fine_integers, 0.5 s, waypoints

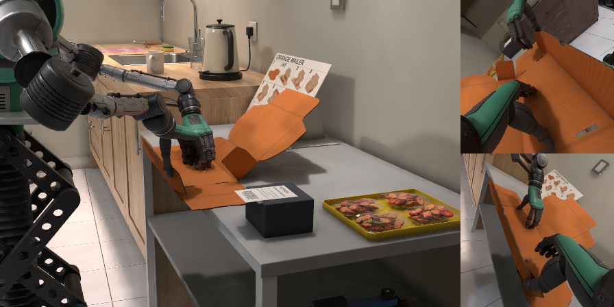R 380 -128 837, 13 11 -99, 74 65 17, 60, tips 16 9 125, 21 84 125, 4 84 125, -12 85 122, -27 87 109. L 477 81 783, 2 -5 -100, 1 100 -5, 96, tips 15 17 120, 21 -104 125, 4 -107 125, -12 -107 122, -28 -104 102. Base. Camera 35 -1487 1249, 32 91 -26, 94 -33 0
37990,-12788,83685,12648,27870,2362,6045,1593,876,12455,2122,8423,12543,445,8419,12524,-1238,8496,12168,-2740,8690,10945,47711,8094,78310,102,31203,-808,9600,1501,1668,11975,2092,-10443,12465,427,-10740,12483,-1248,-10674,12181,-2809,-10416,10234,0,0,0

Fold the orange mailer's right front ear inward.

41802,-11115,83723,8761,30092,728,5955,1482,902,12454,2124,8409,12542,444,8409,12522,-1242,8508,12167,-2707,8664,10954,47315,8511,76581,247,31393,-135,9280,1419,1601,12005,2096,-10595,12446,516,-9766,12786,-1253,-10660,12185,-2851,-10423,10216,14,-5,-1
